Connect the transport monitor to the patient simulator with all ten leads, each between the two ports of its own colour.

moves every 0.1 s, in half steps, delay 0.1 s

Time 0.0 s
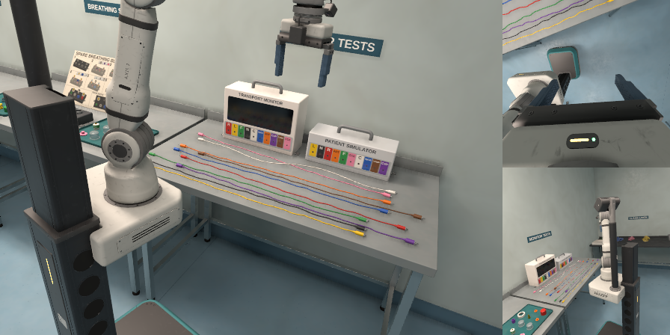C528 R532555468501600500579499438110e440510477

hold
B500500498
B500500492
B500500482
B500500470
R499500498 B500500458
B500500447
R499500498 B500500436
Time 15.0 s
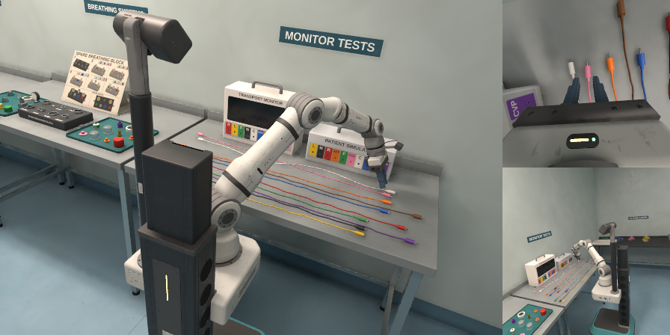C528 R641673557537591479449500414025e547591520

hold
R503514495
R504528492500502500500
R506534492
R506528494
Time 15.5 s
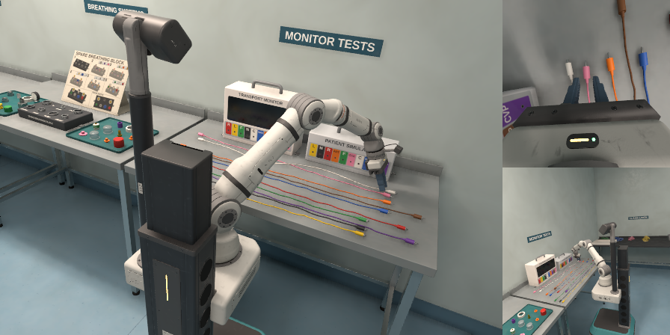C528 R642677556536591478449500414025e548592520

R505514496
R502504499
hold
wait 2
R503502497
R506506494
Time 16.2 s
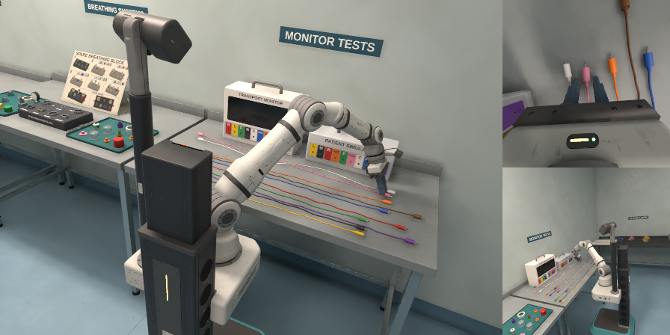C528 R643680555536591478449500414025e549593520

R506508494
R506506494
R506506494
R507508496
R507508496
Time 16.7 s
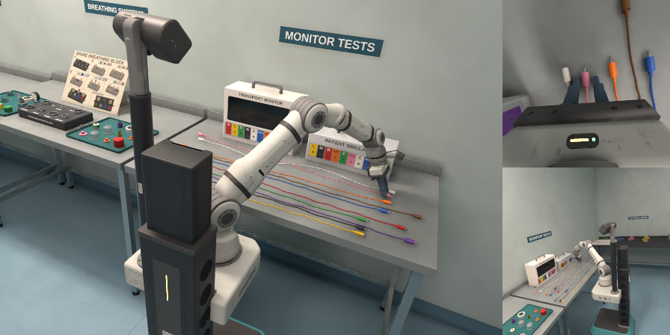C528 R644682554536591478449500414025e551594520

R500500500
hold
hold
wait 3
R500500500500500500475
hold
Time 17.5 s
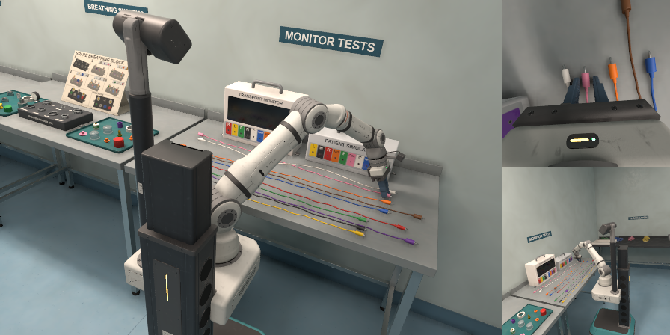C528 R645682554537591478449500414024e551595520

hold
hold
hold
hold
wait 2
R498490501500490500500
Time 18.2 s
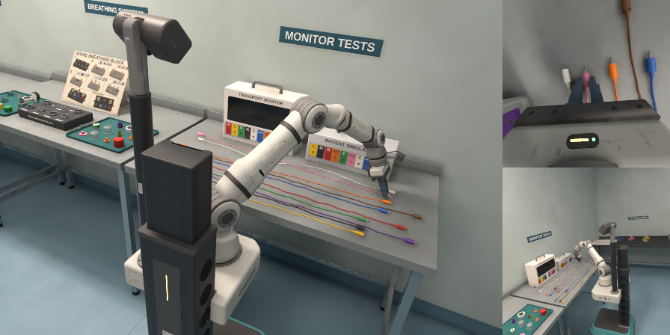C528 R645682554537591478449500414013e551595520

R499478503500478500500
R496464506500470500500
R492460507501466502500
R484458509501464502500
R478458511500462500500
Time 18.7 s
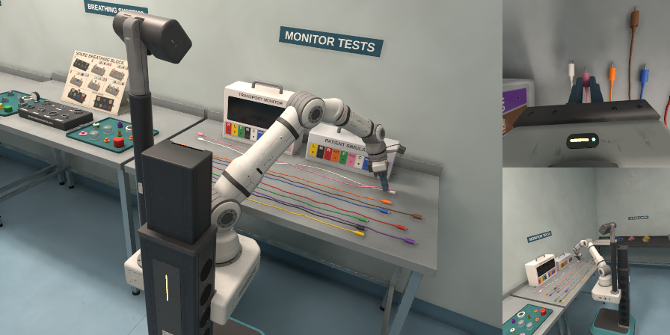C528 R643675555540591488471500404013e547589517

R471462514500462500500
R467466515500464500500
R464470518501464502500
R460476519501464502500
R461480521500464500500
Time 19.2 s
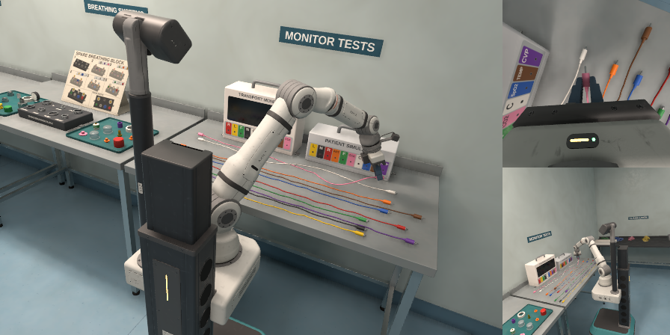C528 R635665559542591502506500400013e538580512

R459484524500462500500
R458490525501462502500
R456494527501464502500
R457496529500464500500
R460498532502464499500
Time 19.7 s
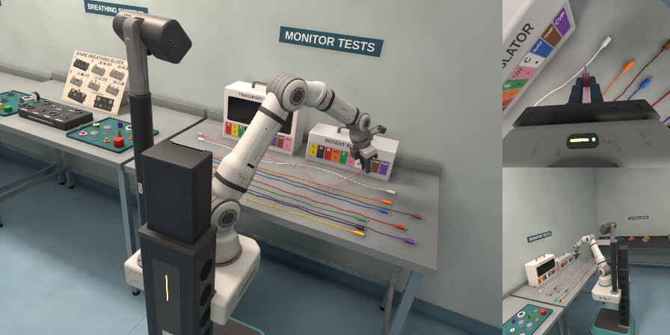C528 R623662566539591516539500408013e530574509

R461504534501462502500
R463508535501462502500
R468514538500464500500
R473516540500464500500
R480520542501462502500
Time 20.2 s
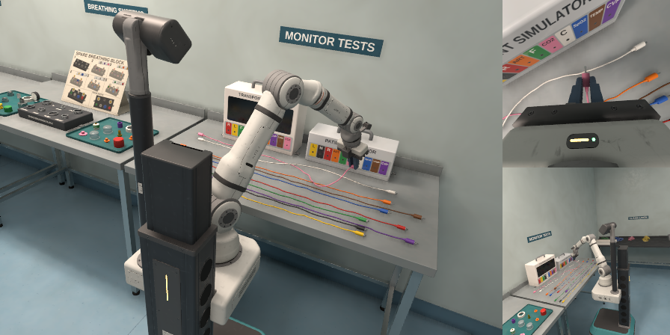C528 R613665576531591528568500427013e527573509

R487522542503462501500
R494524540502466499500
R499522534500470500500
R504516526500476500500
R506512519500482500500
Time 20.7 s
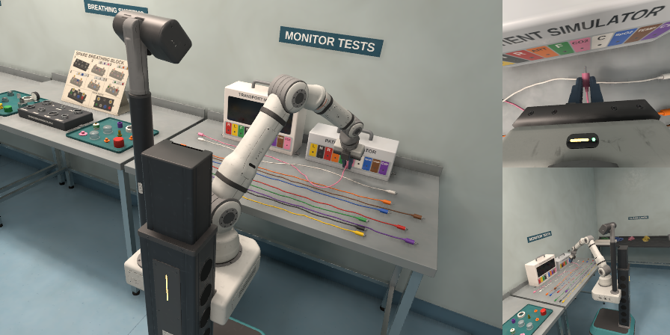C528 R611670586520591537588500452013e532577514

R503506509
hold
R500498500502500499500
hold
hold
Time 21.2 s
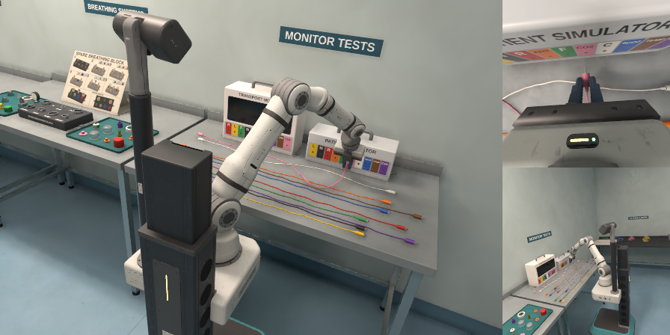C528 R612672588518591539590500457013e534579515

R507498508
R516498516
R514500518498498501500
R509498516
R507498515
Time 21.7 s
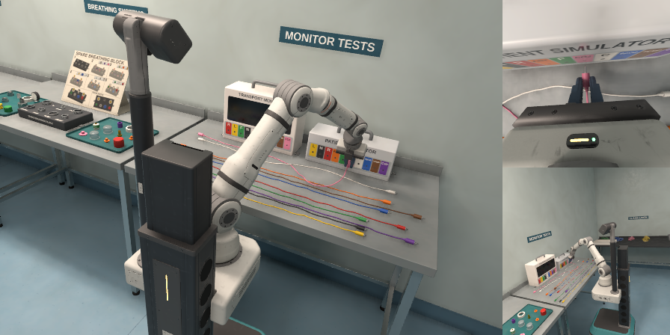C528 R614671591517591538591500458013e536581517

R507500515
R504500513
R504500513
R507500515
R508500516
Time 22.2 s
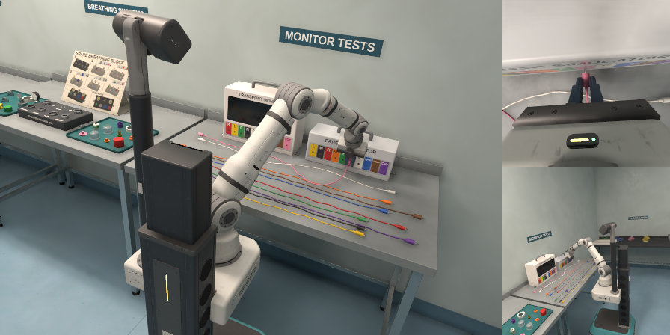C528 R616671595517591538591500458013e538584519

R508500518
R509500520
R508500518
hold
hold
